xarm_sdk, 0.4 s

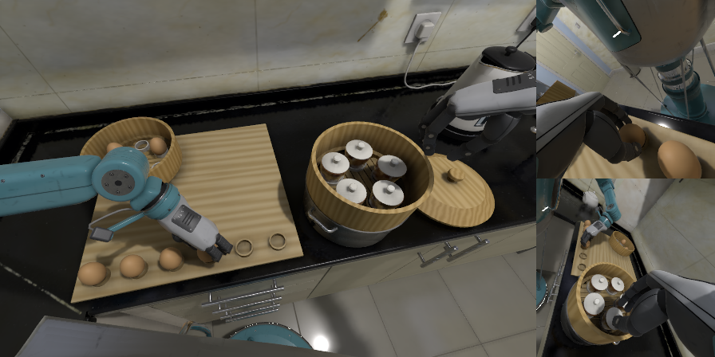R 438 -243 249, 1 0 -100, 36 93 0, 18, tips 15 30 124, 21 64 125, 4 63 125. L 298 153 50, 0 0 -100, 26 97 0, 33, tips 15 -21 124, 21 -69 125, 4 -69 125. Base. Head 6 54. Camera 148 8 533, 58 7 -81, 11 -99 0
right.set_servo_cartesian([437.5, -243.2, 249.4, 179.8, 0.3, 158.6])
right.set_gripper_position(160)
right.move_thumb(15.2, 30.4, 124.1)
right.move_index(21.3, 63.6, 125.2)
right.move_middle(4.1, 63.4, 125.3)
left.set_servo_cartesian([297.7, 152.9, 50.5, -180.0, 0.1, 165.1])
left.set_gripper_position(296)
left.move_thumb(15.4, -20.9, 123.8)
left.move_index(21.1, -69.2, 125.4)
left.move_middle(3.7, -69.5, 125.1)
base.move(0.0, 0.0, 0.0)
head.move(6.4, 54.3)

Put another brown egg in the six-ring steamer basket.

right.set_servo_cartesian([437.7, -243.1, 249.4, 179.8, 0.3, 158.6])
right.set_gripper_position(158)
right.move_thumb(15.8, 30.5, 124.3)
right.move_index(21.3, 63.7, 125.2)
right.move_middle(4.3, 62.7, 125.2)
left.set_servo_cartesian([297.9, 152.9, 52.4, -180.0, 0.2, 165.1])
left.set_gripper_position(161)
left.move_thumb(16.4, -35.0, 120.8)
left.move_index(20.2, -58.2, 122.4)
left.move_middle(3.8, -64.5, 124.1)
